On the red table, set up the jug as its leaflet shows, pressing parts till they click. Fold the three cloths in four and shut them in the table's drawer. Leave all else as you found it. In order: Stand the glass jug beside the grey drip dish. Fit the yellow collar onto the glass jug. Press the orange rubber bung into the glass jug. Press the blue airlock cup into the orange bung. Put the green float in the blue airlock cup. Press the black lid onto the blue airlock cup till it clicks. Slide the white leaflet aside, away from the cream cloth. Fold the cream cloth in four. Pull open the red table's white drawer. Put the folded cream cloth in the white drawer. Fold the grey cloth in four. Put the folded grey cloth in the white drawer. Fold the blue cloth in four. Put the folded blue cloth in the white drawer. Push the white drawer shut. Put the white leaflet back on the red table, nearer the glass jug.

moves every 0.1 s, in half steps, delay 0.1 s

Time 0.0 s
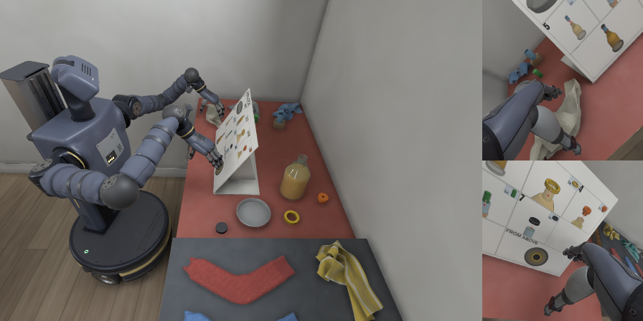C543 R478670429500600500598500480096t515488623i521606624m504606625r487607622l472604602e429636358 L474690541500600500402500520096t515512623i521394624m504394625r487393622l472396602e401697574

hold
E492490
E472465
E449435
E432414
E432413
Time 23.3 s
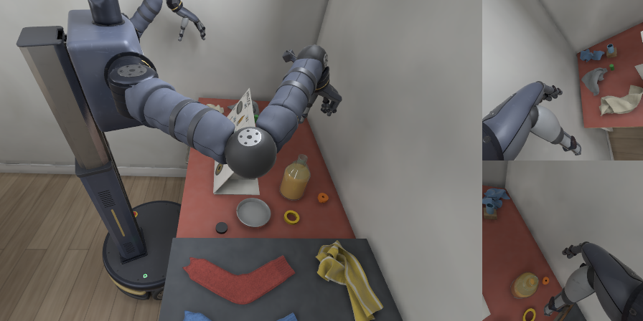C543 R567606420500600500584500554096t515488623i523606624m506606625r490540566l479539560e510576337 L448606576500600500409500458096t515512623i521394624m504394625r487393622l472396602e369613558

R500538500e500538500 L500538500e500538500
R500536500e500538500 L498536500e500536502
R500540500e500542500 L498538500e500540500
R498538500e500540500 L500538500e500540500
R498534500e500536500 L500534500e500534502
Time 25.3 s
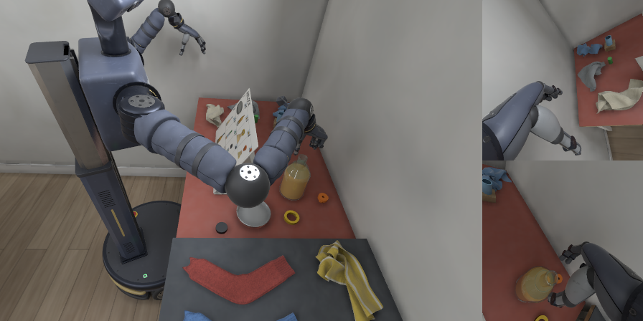C543 R570643422500600500585500553067t515506624i524588626m506589625r490540566l479539560e511599338 L448622576500600500409500458096t515512623i521394624m504394625r487393622l472396602e369630559

R498546500t500497500i500501500m500499500r500500501e498514498
R500548498r500500501l500500501
R500542500
R500526500
hold
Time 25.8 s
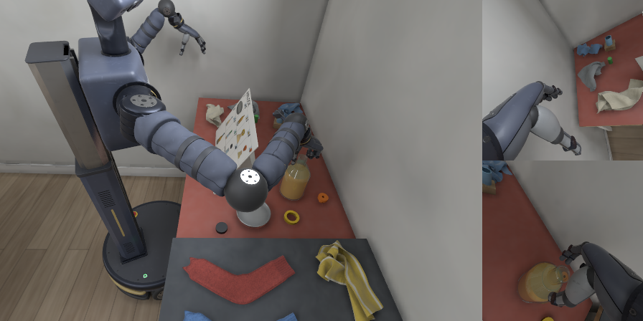C543 R569654422500600500585500553067t515506624i524588626m506588625r490540566l479539560e511603338 L448622576500600500409500458096t515512623i521394624m504394625r487393622l472396602e369630559

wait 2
Rt500505500i500496500m500495500
hold
Rt500505500i500496500m500495500
Rt500504500i500496500m500495500
Rt500504500i500495500m500495500
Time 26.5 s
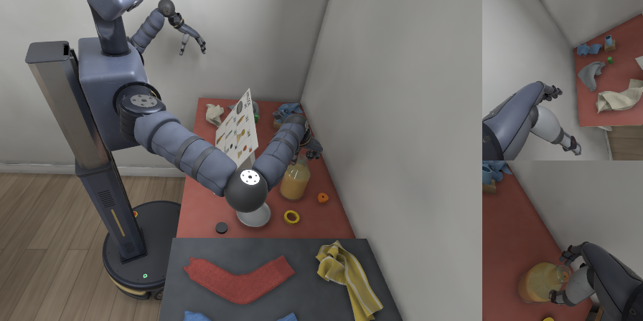C543 R570655422500600500585500553058t515510624i524584626m506583625r490540566l479539560e510603338 L448622576500600500409500458096t515512623i521394624m504394625r487393622l472396602e369630559

Rt500504500i500495500m500495500
Rt500504500i500495500m500495500
Rt500504500i500495500m500495500
Rt500504500i500494500m500495500
Rt500504500i500494500m500495500
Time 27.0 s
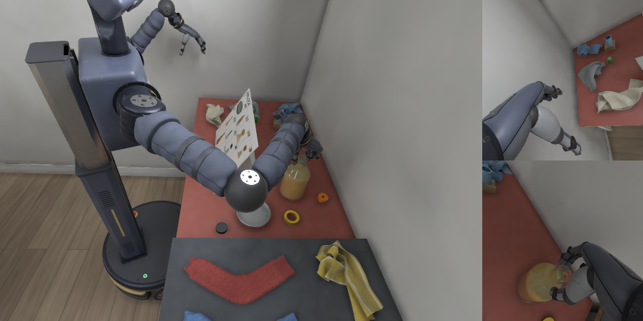C543 R570654422500600500585500553044t515516624i524576626m506575625r490540566l479539560e510603338 L448622576500600500409500458096t515512623i521394624m504394625r487393622l472396602e369630559

Rt500504500i500494500m500495500
Rt500504500i500494500m501500500
Rt500504500i500499500
Rt499505500
Rt499505500
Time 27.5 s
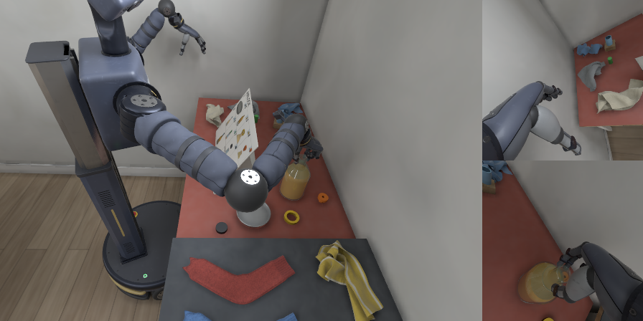C543 R570654422500600500585500553034t516522625i524570626m507572626r490540566l479539560e511603338 L448622576500600500409500458096t515512623i521394624m504394625r487393622l472396602e369630559

Rt500505500
Rt500501499i499497499m499498499
Rt502517495i498488497m499490497r500500498l500500499
Rt503533487i498480494m499482493r500500497l501500497
Rt505543480i497475492m499478491r500500497
Rr500500497l501501497
Rt506542479r500500497
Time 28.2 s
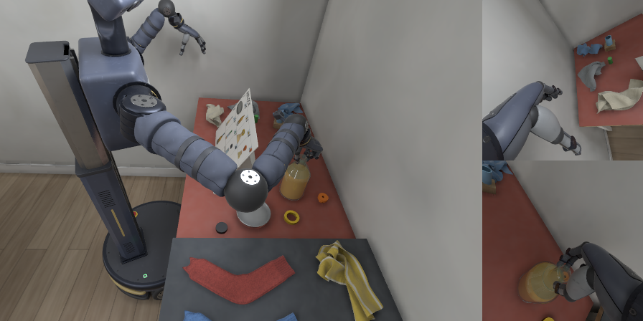C543 R570655422500600500585500553027t514527624i524569625m506570625r490540564l479539557e510603338 L448622576500600500409500458096t515512623i521394624m504394625r487393622l472396602e369630559

R500500498r500500497l500500498
Rr500500497l500500498
hold
R500498500i497476491r500501497l500501498
R500492500
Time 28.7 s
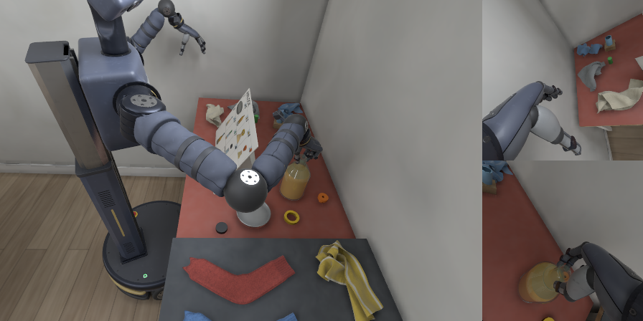C543 R569655422500600500585500553026t514528624i524569625m505570625r491540559l479540554e510603338 L448622576500600500409500458096t515512623i521394624m504394625r487393622l472396602e369630559

R500488500
R500484500m500478491r499501499l500501498
R500476500
R500466500
R498456502r500502499
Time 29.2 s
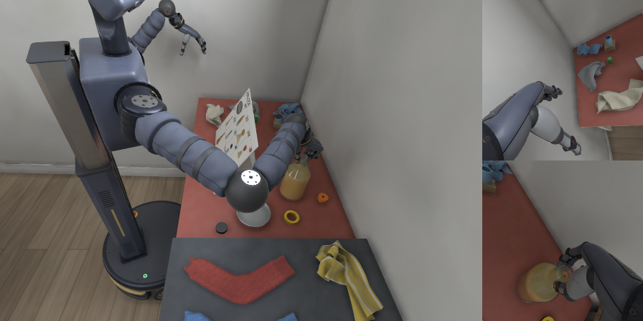C543 R570653422499600500585501553026t514528624i525568625m505570625r490541557l478542551e510603338 L448622576500600500409500458096t515512623i521394624m504394625r487393622l472396602e369630559

R496456502
R496450502 L494500501
R498452502500498500500
R498462502
hold
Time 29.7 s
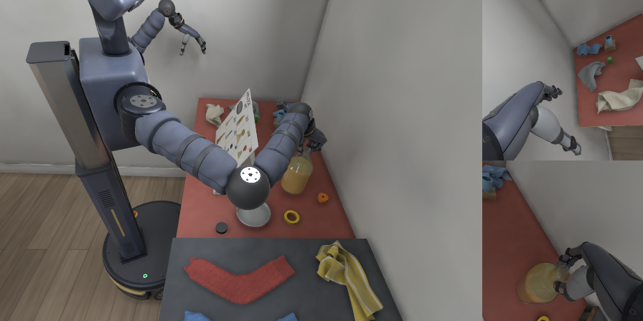C543 R570644422500600500584500554026t514528624i525568625m505570625r490543556l478542551e511601338 L448622576500600500409500458096t515512623i521394624m504394625r487393622l472396602e369630559

hold
hold
hold
R496486500
R494484501
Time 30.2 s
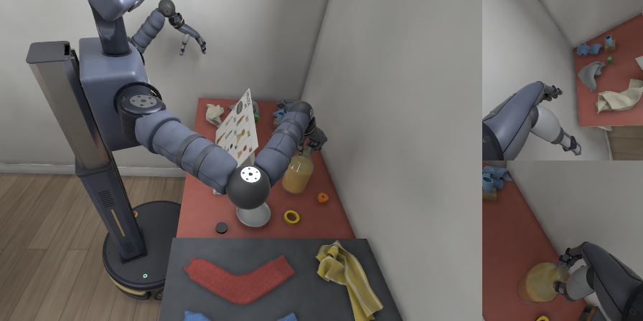C543 R570644422499600500584501554026t514528624i525568625m505570625r490543556l478542551e511600338 L448622576500600500409500458096t515512623i521394624m504394625r487393622l472396602e369630559

R494486499
R496488498
hold
hold
R495488492500502498500
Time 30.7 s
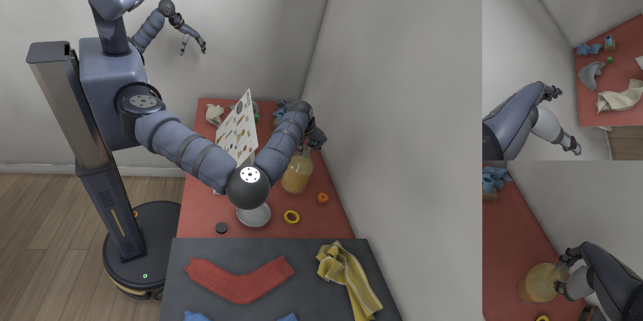C543 R570643422499600500584501554026t514528624i525568625m505570625r490543556l478542551e511600338 L448622576500600500409500458096t515512623i521394624m504394625r487393622l472396602e369630559

R490488481i495476491
R487488473 L496498498
R487488471
R489488471
R488488469
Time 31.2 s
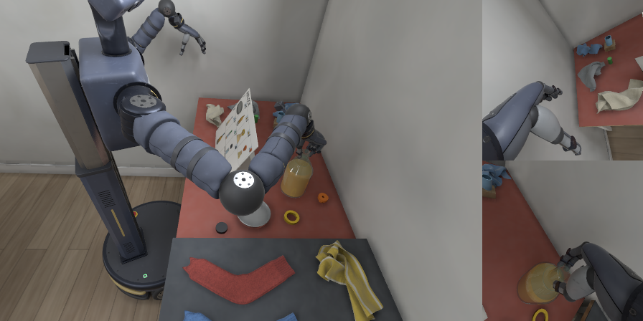C543 R568643416500600500585500553026t515528624i523569625m504570625r490543556l478542551e508600334 L448622576500600500409500458096t515512623i521394624m504394625r487393622l472396602e369630559

R484490468
R482490464 L496500500
R480488464
R480486464
R478488464
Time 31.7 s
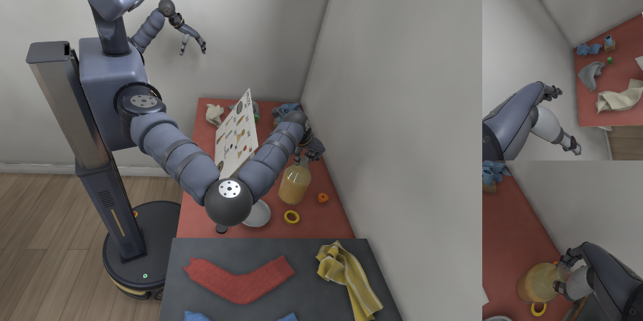C543 R564643407500600500585500553026t515528624i523569625m504570625r490543556l478542551e501599327 L448622576500600500409500458096t515512623i521394624m504394625r487393622l472396602e369630559

R476488464
R470488467t504541479m502478489
R468488469
R465488474
R463488476m499479490
